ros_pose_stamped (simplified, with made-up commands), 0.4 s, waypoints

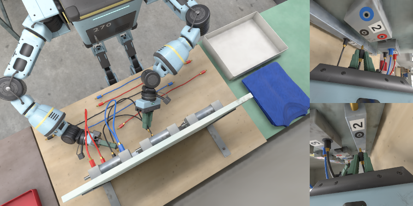R 634 -256 931, 67 74 -6, 1 -8 -100, 15. L 634 -79 1023, 69 -45 -57, 3 -77 64, 15. Base. Camera 783 -145 1853, -26 17 -95, 47 88 3
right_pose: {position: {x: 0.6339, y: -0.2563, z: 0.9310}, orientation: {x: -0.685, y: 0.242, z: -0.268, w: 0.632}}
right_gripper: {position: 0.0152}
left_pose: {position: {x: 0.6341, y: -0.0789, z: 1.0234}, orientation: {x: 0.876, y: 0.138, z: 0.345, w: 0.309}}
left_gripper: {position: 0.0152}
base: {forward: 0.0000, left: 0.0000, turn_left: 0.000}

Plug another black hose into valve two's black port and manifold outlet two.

right_pose: {position: {x: 0.6382, y: -0.2587, z: 0.9299}, orientation: {x: -0.685, y: 0.243, z: -0.269, w: 0.632}}
right_gripper: {position: 0.0003}
left_pose: {position: {x: 0.6380, y: -0.0775, z: 1.0241}, orientation: {x: 0.876, y: 0.134, z: 0.343, w: 0.310}}
left_gripper: {position: 0.0002}
base: {forward: 0.0002, left: -0.0002, turn_left: 0.000}
